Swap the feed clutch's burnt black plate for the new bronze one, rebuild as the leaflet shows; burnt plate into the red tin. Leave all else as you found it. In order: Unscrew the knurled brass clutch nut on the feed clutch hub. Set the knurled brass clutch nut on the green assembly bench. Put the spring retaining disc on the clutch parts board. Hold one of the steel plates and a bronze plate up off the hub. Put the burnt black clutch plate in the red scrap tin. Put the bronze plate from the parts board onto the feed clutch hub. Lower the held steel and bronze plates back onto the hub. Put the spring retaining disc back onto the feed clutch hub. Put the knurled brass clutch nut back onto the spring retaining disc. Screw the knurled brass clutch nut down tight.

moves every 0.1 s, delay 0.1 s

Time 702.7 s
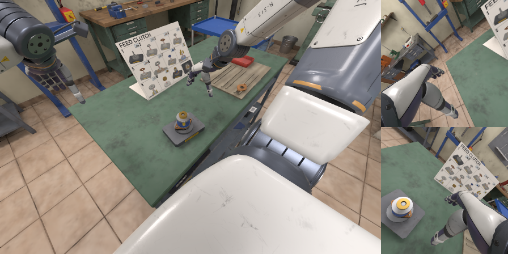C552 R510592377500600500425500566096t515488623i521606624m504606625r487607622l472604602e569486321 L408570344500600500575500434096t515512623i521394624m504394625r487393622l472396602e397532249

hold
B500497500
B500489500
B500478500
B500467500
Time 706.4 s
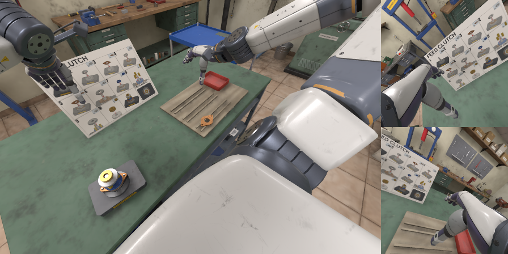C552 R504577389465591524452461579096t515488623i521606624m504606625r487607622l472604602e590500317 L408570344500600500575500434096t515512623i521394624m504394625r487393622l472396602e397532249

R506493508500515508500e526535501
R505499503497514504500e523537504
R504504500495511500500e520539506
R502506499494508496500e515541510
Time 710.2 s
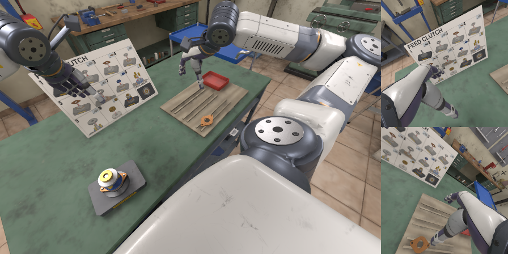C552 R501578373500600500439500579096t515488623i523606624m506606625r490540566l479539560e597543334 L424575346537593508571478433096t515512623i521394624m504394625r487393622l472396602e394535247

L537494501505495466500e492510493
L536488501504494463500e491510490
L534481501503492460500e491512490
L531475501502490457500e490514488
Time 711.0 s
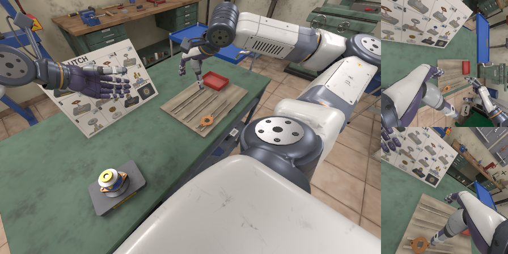C552 R501578373500600500439500579096t515488623i523606624m506606625r490540566l479539560e597543334 L452558348594511532529423443096t515512623i521394624m504394625r487393622l472396602e387544239

Re500499500 L484460506493482447500e491516485
L473460506492482446500e491515485
L464462506491481446500e492513485
L456469506489481446500e493515485
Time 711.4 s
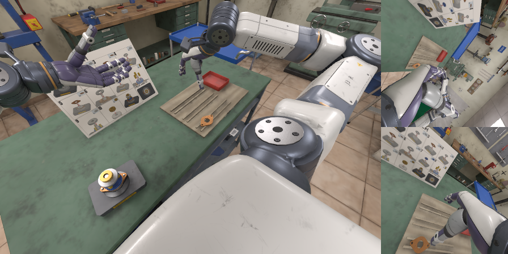C552 R501578373500600500439500579096t515488623i523606624m506606625r490540566l479539560e597543334 L443537352562448559473416453096t515512623i521394624m504394625r487393622l472396602e383551232

L452474504489482447500e494512487
L450480501488483448500
L450489499487484451500
R500499500 L452500496485484452500
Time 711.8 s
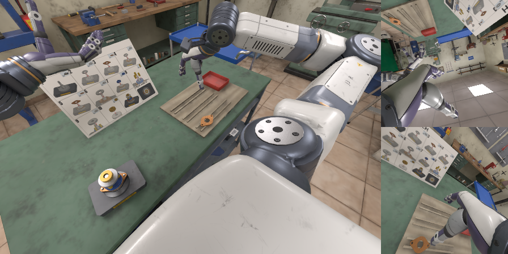C552 R501578373500600500439500579096t515488623i523606624m506606625r490540566l479539560e597543334 L424527354506435576435440454096t515512623i521394624m504394625r487393622l472396602e381554228

L456512494483485453500e496508489
L463522490481486455500e497511490
L470532487479487456500
L479538483478489458500e497507489
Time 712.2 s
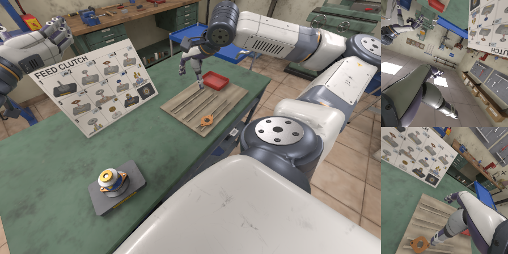C552 R501578373500600500439500579096t515488623i523606624m506606625r490540566l479539560e596543334 L404532352454469583418478447096t515512623i521394624m504394625r487393622l472396602e379557224

L488541479477490461500e497506489
L497542474476492463500e497506489
L505541471475493466500e497505489
L512539468475495468500e498504491
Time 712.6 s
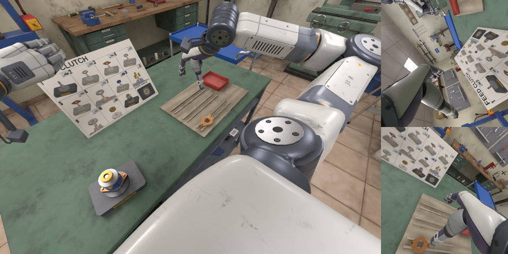C552 R501578373500600500439500579096t515488623i523606624m506606625r490540566l479539560e597543334 L398551343441527576422506438096t515512623i521394624m504394625r487393622l472396602e378560219

L517536465475496471500e498504491
L520531462475498474500e498504491
L523526461476499477500e498502491
L524521461477500480500e498502491
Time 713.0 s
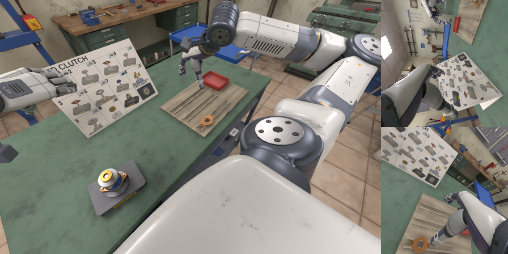C552 R501578373500600500439500579096t515488623i523606624m506606625r490540566l479539560e597543334 L404567328458572555430513430096t515512623i521394624m504394625r487393622l472396602e377561215

L524518461478501482500e499503493
L522513462479502484500e499503494
L520509464481502486500e499503494
L518506466483503488500
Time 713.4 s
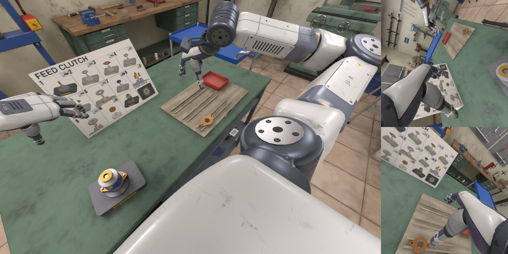C552 R501578373500600500439500579096t515488623i523606624m506606625r490540566l479539560e597543334 L415576311480593530432509427096t515512623i521394624m504394625r487393622l472396602e376563211

L516504470485503491500
L513502474487503493500
L510501479490502494500
L507500484492502495500
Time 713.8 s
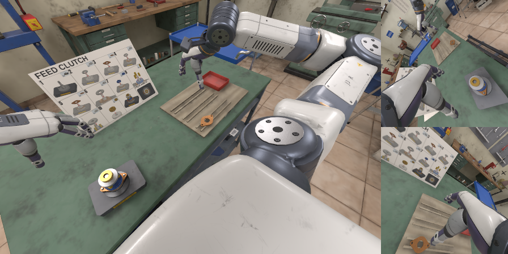C552 R501578373500600500439500579096t515488623i523606624m506606625r490540566l479539560e597543334 L422578297494599509430502429096t515512623i521394624m504394625r487393622l472396602e376563209

L505500488494501496500
L503500493496501498500
L502500497
hold
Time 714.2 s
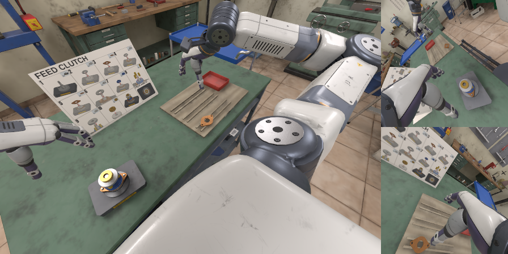C552 R501578373500600500439500579096t515488623i523606624m506606625r490540566l479539560e597543334 L425578291500600500428500430096t515512623i521394624m504394625r487393622l472396602e376563208

L500500500
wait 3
Li501500500r500505501
Lm501500500r500528499l501515506
Li502500500m502500500r501560477l505546502
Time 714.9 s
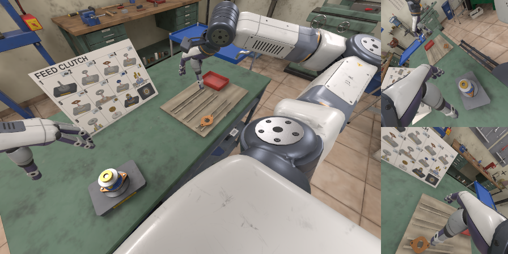C552 R501578373500600500439500579096t515488623i523606624m506606625r490540566l479539560e597543334 L425578291500600500428500430096t515512623i522394624m504394625r488397622l472396603e376563208

Lr502558452l507563477
Lr505532448l506546454
Lr502507472l504516460
Ll501500482
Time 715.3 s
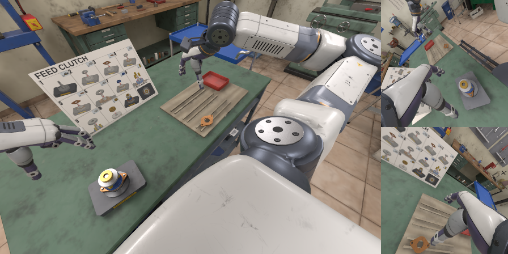C552 R501578373500600500439500579096t515488623i523606624m506606625r490540566l479539560e597543334 L425578291500600500428500430096t515512623i523394624m506394625r490460572l478463572e376563208

Lr500500498l500498495
L501502500500502500500t500491501i500512501m500509500r500499496l500500496
L502505500500505500500t500488501i500515501m500512500
L505510500500512500500t500486501i501513500m500512500
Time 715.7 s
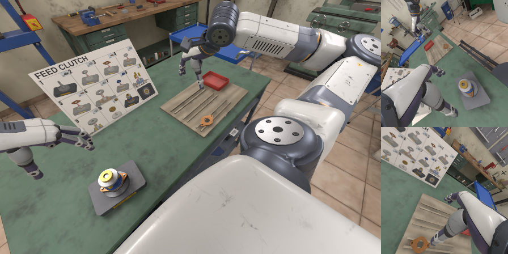C552 R501578373500600500439500579096t515488623i523606624m506606625r490540566l479539560e597543334 L425579291500600500427500432091t515507624i523402626m506399625r490460567l478461561e376563208

L509517501500522500500t500488500i501511500m500512500
L512525501500530500500t500487500i500512500m500512500
L515531502500537500500t500488500i500512500m500512500
L516532502500539500500t500490500i500505500m500511500
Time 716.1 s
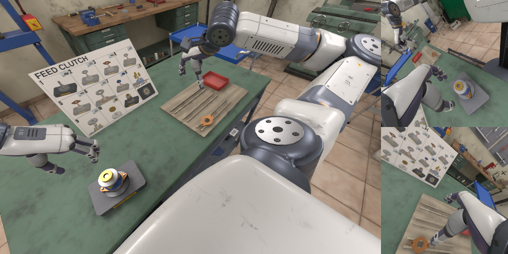C552 R501578373500600500439500579096t515488623i523606624m506606625r490540566l479539560e597543334 L429587291500600500409500459059t515491624i524419625m506415625r490459566l478461560e378568213

L515530501500537500500t500497500i500503500m500505500
L512524501500531500500t500498500m500503500
L509517500500522500500t500495499i500505499m500503499
L505510500500513500500t500499500i500501500m500501500
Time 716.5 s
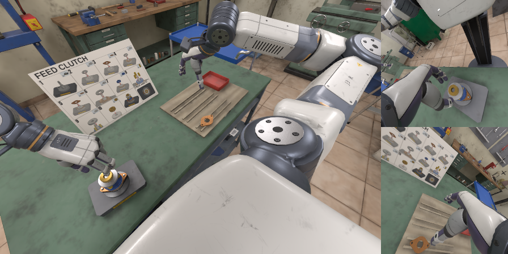C552 R501578373500600500439500579096t515488623i523606624m506606625r490540566l479539560e596543334 L435598291500600500400500509044t515483624i524424625m506423625r490459566l478461560e384575226

Lt500491499i500504500m500505499l500500499
L501501500t500501500i500498500m501500500l501500500
hold
L500500500
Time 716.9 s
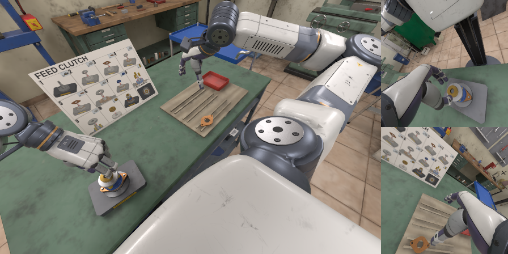C552 R501578373500600500439500579096t515488623i523606624m506606625r490540566l479539560e597543334 L435600292500600500401500514039t515480624i524425625m506426625r490459566l479461559e385575227

hold
L499503500
L499508500
L500514500
L500519500t500497500i500503500m500503500
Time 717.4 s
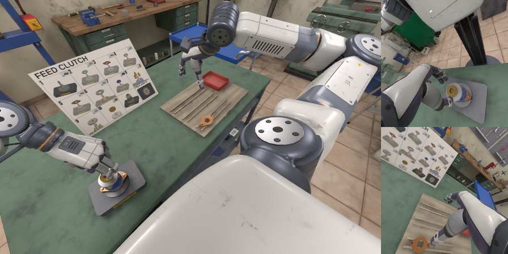C552 R501578373500600500439500579096t515488623i523606624m506606625r490540566l479539560e597543334 L435601291500600500401500514043t515482624i524424625m507424625r490459566l479461559e385576226

L500518500t500495500i500504500m500504500
L500514500i500504500m500504500
L500507500t500496500i500504500m500504500
Li500504500m500504500
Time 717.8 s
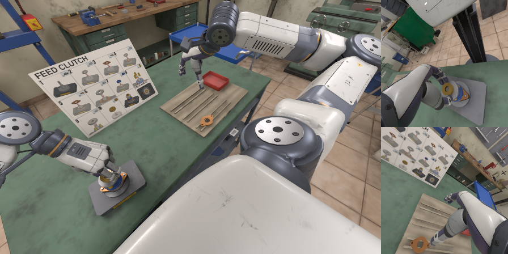C552 R501578373500600500439500579096t515488623i523606624m506606625r490540566l479539560e597543334 L435608291500600500401500514036t515479624i524427625m507428625r490459566l479461559e385580225

Lt500502500i500504500m500504500
Li500504500m500499500
Lt501490498m499504498l500500499
Lt502475493i498510497m499511496r500500497l500500498
Lt503469490i498513496m499514495l500500497
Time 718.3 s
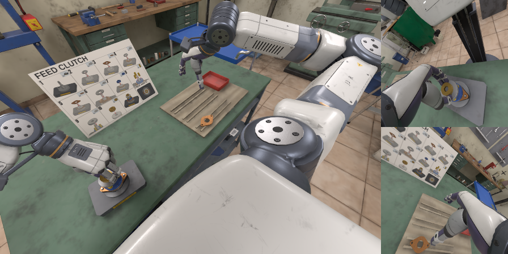C552 R501578373500600500439500579096t515488623i523606624m506606625r490540566l479539560e596543334 L435608291500600500401500514031t515477624i524431625m506431624r490459566l479461559e385580225

Lt502475493i498512497m500511497r500500497
Lt503475492i498513496m500512496r499500497l501499497
Lt503474492i498514496m500513496
Lt503473491r500500497l500499498
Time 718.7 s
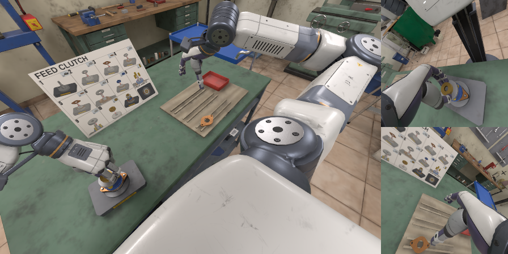C552 R501578373500600500439500579096t515488623i523606624m506606625r490540566l479539560e597543334 L435608291500600500401500514028t515475624i523432625m506432625r490460561l479460555e385580225

Lr500499497l500500498
Lm500513495l500500498
Lr500499497l500499498
hold
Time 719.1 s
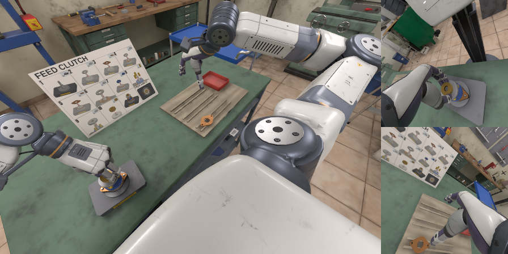C552 R501578373500600500439500579096t515488623i523606624m506606625r490540566l479539560e597543334 L435608291500600500401500514028t515475624i523432625m506432625r490459558l479460553e385580225

L500500500499498501500
L500500500499494501500r500499499l500499499
L500500500500490500500
L500500499501488500500t504471490i498515496m499514495r499499499
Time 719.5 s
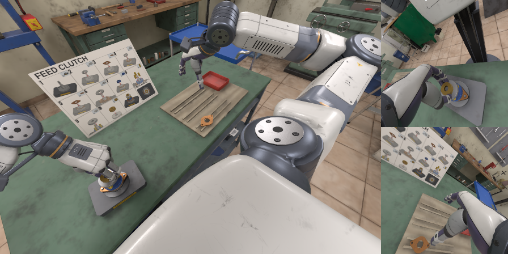C552 R501578373500600500439500579096t515488623i523606624m506606625r490540566l479539560e597543334 L435608291499600499400499509028t514475624i524432625m507432625r490458556l478458551e385580225

L500500500500488500500t505467488i498516495m499516494
L500500501500489500500t507465487i498517495m499517493
L500500501500489500500
L500499501500489500500
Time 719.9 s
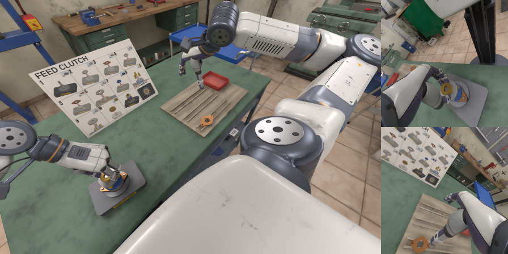C552 R501578373500600500439500579096t515488623i523606624m506606625r490540566l479539560e597543334 L435608291500600500400500493027t511475624i525433625m506432625r490457556l478458551e384581221

L500500501500489500500t510465486
L500500501500490500500
L500499501501490500500
L500499502501489500500t514465486m499518492e496498490
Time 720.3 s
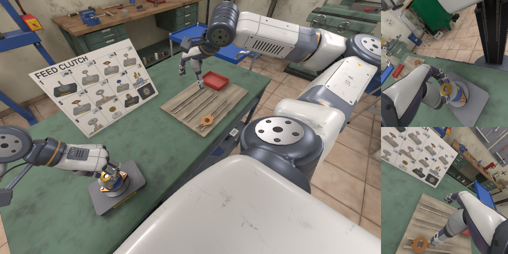C552 R501578373500600500439500579096t515488623i523606624m506606625r490540566l479539560e597543335 L435608291500600499402500479026t508474623i525434625m506432625r490457556l478458551e383582218

L500499502500489500500
L500499502500489500500t516465486
L500500501500489500500
L499500501500490500500t517465485
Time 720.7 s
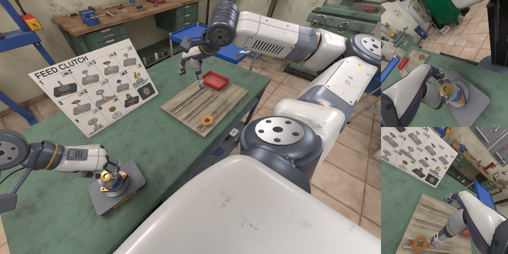C552 R501578373500600500439500579096t515488623i523606624m506606625r490540566l479539560e597543334 L435608291500600500406500466026t508474623i525434625m507432625r490457556l478458551e382581215

L499500501500492500500
Lt518465485i496515494
hold
L501500499500499500500t510466486i496519493
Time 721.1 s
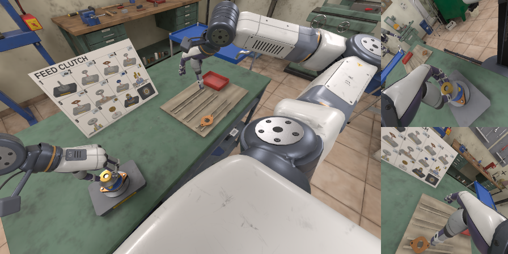C552 R501578373500600500439500579096t515488623i523606624m506606625r490540566l479539560e597543334 L435608292500600500409500459027t517474624i525432625m506433624r490457556l478458551e382581212

hold
Lt502466486m500514494
Lt501468488i497518495m500513495
L502500498500495500500t500473491i498515496m500510496
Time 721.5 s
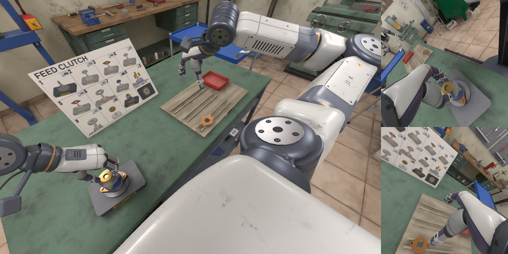C552 R501578373500600500439500579096t515488623i523606624m506606625r490540566l479539560e597543334 L435608292500600500409500458026t521474624i524431625m505434624r490457556l478458551e382581212

L502500498500489500500t500477493i498513497m501509497
L502500498500480500500t500479494i499512497m501508497
L501500498500472500500t500480494m501507497
L501500498500462500500t501481495i498511497m500507497
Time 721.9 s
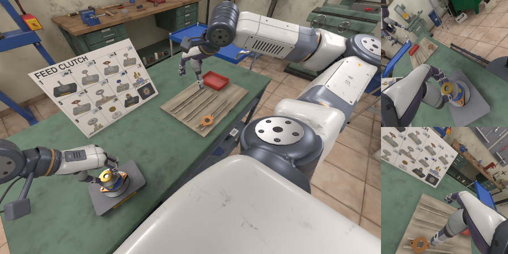C552 R501578373500600500439500579096t515488623i523606624m506606625r490540566l479539560e597543334 L435608292500600500420500440028t518475624i524431625m506433625r490457556l478458551e381582209

L501500499500453500500t501482495i498510497m500507497
L502500499500449500500t501483496
L501500499500448500500t501483496i499509498m500506498
L501500500500448500500t502484496
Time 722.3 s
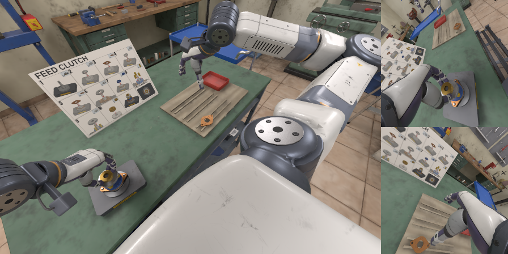C552 R501578373500600500439500579096t515488623i523606624m506606625r490540566l479539560e597543334 L435608292500600499472499404028t516475624i523431625m506433625r490457556l478458551e381583204

L501500500500448501500
L501500500500447501500
L501500501500448501500e517505548
L501500501500452501500t502485496e511486548
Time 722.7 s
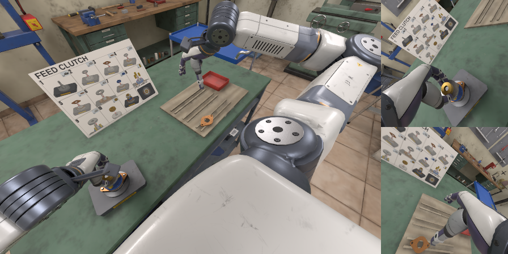C552 R501578373500600500439500579096t515488623i523606624m506606625r490540566l479539560e597543335 L435608291501600500551499414028t516475624i524432625m505433625r490457556l478458551e387588220

L502500501500458501500i498508498e500456546
L502500501500461501500e495429545
L501500501499459501500e501416546
L500500501499455501500e513424544
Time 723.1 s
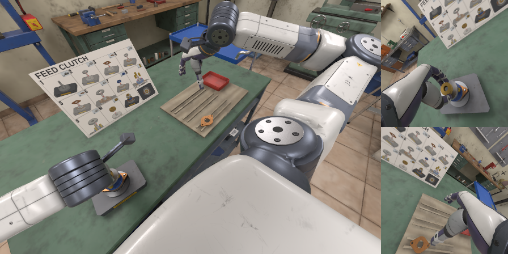C552 R501578373500600500439500579096t515488623i523606624m506606625r490540566l479539560e597543335 L436608292500600501586500449028t514475624i523432625m505432625r490457556l478458551e387573233

Re500501500 L500499501499451500500e521440538
L500499500499449500500e524455532
L500500500499455500500e522464524
L500499501499462501500t503487497i499507498m501506498e518469517
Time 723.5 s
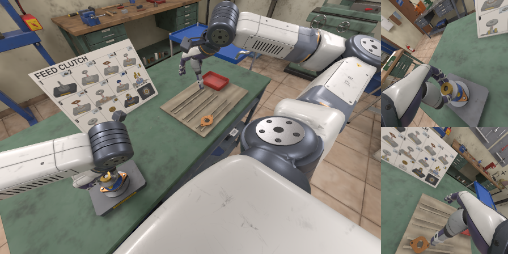C552 R501578373500600500439500579096t515488623i523606624m506606625r490540566l479539560e596543334 L435608291500600500599500514028t515475624i523432625m505432625r490457556l478458551e393548248

Lt501495499i500503499m500503499e513474510
L499499500500497500500t500501500i500499500m500499500e507480503
L499500500500516500500t500503500i500497500m500497500e501484497
L499500500500530500500t500504500i499496500m500496500
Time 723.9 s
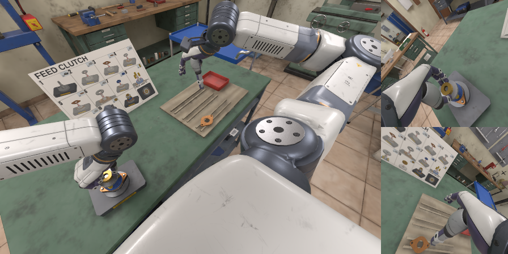C552 R501578373500600500439500579096t515488623i523606624m506606625r490540566l479539560e596544334 L435608291500600500594500534031t514477624i524430625m505431625r490457556l478458551e399537252

L500500500499543500500t500503500
L500499500499552500500i500498500m500497500r500500501e483485476
L500499499500557500500r500503503l500500503e479482467
L500500499500558499500t501501500i501499500r500502506l501502505
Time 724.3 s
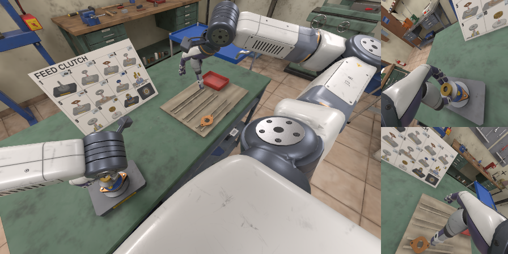C552 R501578373500600500439500579096t515488623i523606624m506606625r490540566l479539560e596544334 L435608292500600499596500472038t514480624i523427625m505427625r490458556l478458551e395532247

L500500499500559499500m501499500r500501504l501503504e474489451
L499500500500558500500r500500503l501502504
L499499499500558500500i500499500r500500502l500501504e478494445
L500500499500557499500l500500503
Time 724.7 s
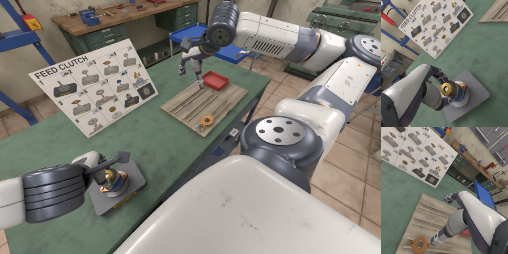C552 R501578373500600500439500579096t515488623i523606624m506606625r490540566l479539560e597543334 L435608292499600499545500410040t515481624i524426625m506425625r490460562l479461557e385527229

L500500500500550499500r500500502e492487463
L499500500500542499500r500500502
L500499501500537499500r500500502
L500499501500532498500r500500502e516466504
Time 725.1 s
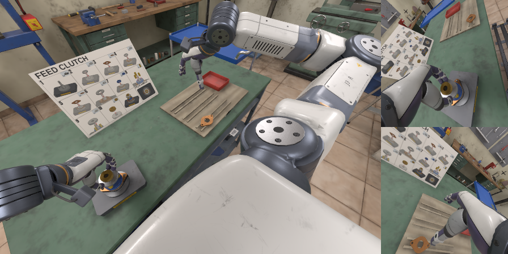C552 R501578373500600500439500579096t515488623i523606624m506606625r490540566l479539560e597543334 L435608291498600499479499402041t515481624i524425625m506425625r490460564l478461559e381522214

L499499502501525499500e515472507
L498499502501520500500e501498501
L499500501500519500500
L499500500500520499500e479543488
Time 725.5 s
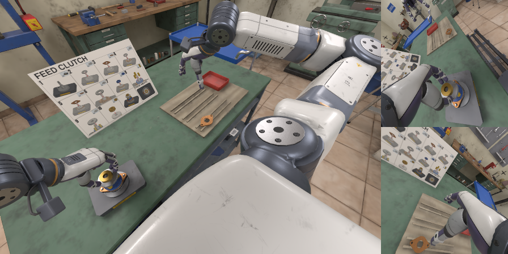C552 R501578373500600500439500579096t515488623i523606624m506606625r490540566l479539560e596544334 L435608291499600500447499415041t515481624i524425625m506425625r490460566l478461559e385513214

L499501499500520499500e480547487
L500500500500526500500e483556493
L501500500500537500500e488566503
L500500500499546500500
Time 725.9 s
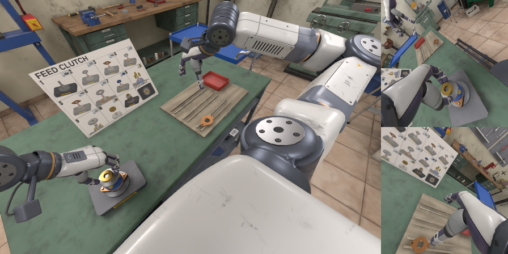C552 R501578373500600500439500579096t515488623i523606624m506606625r490540566l479539560e597544335 L435608292499600500422499438041t515481624i524425625m506425625r490460566l478461559e378532211

L499501500499552500500
L500500501500554500500t500496500i500504500m500505500
L501500501500549500500e512512539
L501500501500538500500t500496500i500504500m500505500
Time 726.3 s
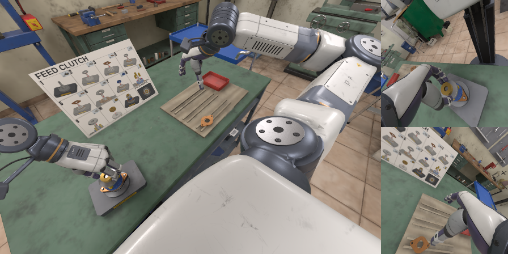C552 R501578373500600500439500579096t515488623i523606624m506606625r490540566l479539560e597543334 L435608291500600500400500504036t515479624i524427625m506428625r490460566l478461559e378550221

L500500500500521500500t500497500i500504500m500505500
Lt500502500i500504500m500505500
L499500499499501501500i500504500m500501500
Lt500496500i500501500m500502499
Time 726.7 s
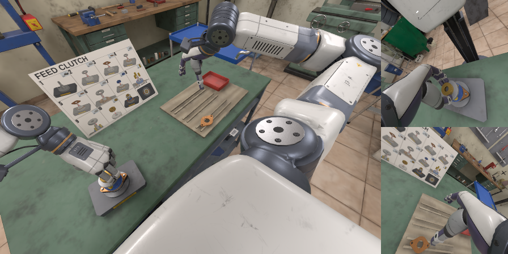C552 R501578373500600500439500579096t515488623i523606624m506606625r490540566l479539560e596543334 L435608291501600500405501530032t515479624i524431625m506432626r490460566l478461559e381551229

Lt501488498i499503499m500505498r500500498l501500498
Lt501482496i499506498m500508497r500500497
L500500500500491500500i499507498m500509497l501499497
L500500500501478500500t501484496i499509498m499510496r500500497e492496482
